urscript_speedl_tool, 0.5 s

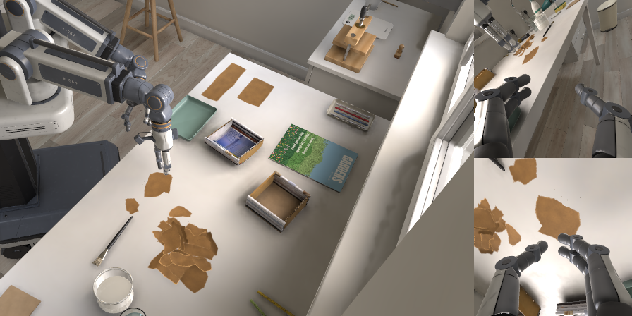R -101 1070 870, 8 97 -24, -32 25 91, 15, tips 0 -17 146, 12 16 147, -12 16 147. L -223 1126 1105, 13 33 -94, -82 56 8, 70, tips 0 44 146, 12 -43 147, -12 -43 147. Camera 1881, 9 75 65, 99 -12 0

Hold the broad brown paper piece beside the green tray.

speedl(in_tool([0.000, 0.000, 0.000, 0.00, 0.00, 0.00]), a=5) # right
rq_move(223) # right
set_thumb([0.000, 0.000, 0.000]) # right
set_index([0.000, 0.000, 0.000]) # right
set_middle([0.000, 0.000, 0.000]) # right
speedl(in_tool([-0.004, 0.013, 0.003, 0.04, 0.01, 0.05]), a=5) # left
rq_move(112) # left
set_thumb([0.000, 0.000, 0.000]) # left
set_index([0.000, 0.000, 0.000]) # left
set_middle([0.000, 0.000, 0.000]) # left
